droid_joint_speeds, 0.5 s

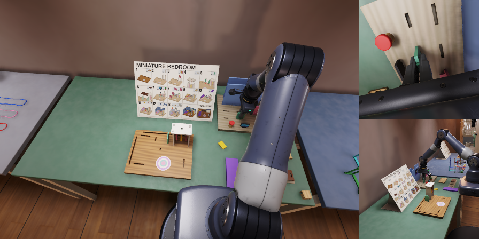R joints 13 60 73 0 48 77, 576 -114 65, 0 0 -100, 100 0 0, 5. Torso joints 573. Base. Head 5 55. Camera 13 160 787, 57 5 -82, 10 -100 0

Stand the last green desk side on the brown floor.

[0.00, -0.08, 0.01, 0.00, 0.07, 0.00, 1.00, 0.000, 0.000, 0.000, 0.000, 0.00, 0.00]
